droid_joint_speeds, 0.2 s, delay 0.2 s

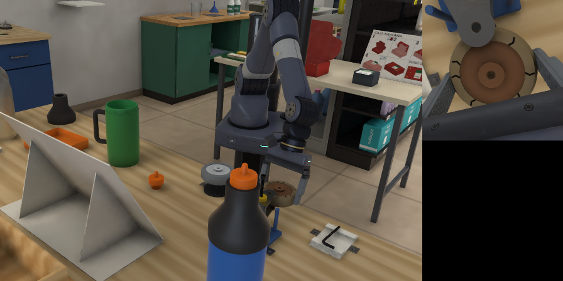R joints -26 47 79 -20 44 62, 574 191 871, 29 -12 -95, -39 -92 0, 99. Torso joints 478. Base. Camera 1564 264 1438, -88 -24 -40, -28 96 5

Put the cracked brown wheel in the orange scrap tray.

[0.07, -0.47, 0.16, 0.12, 0.27, -0.23, 0.18, 0.000, 0.000, 0.000, 0.00]
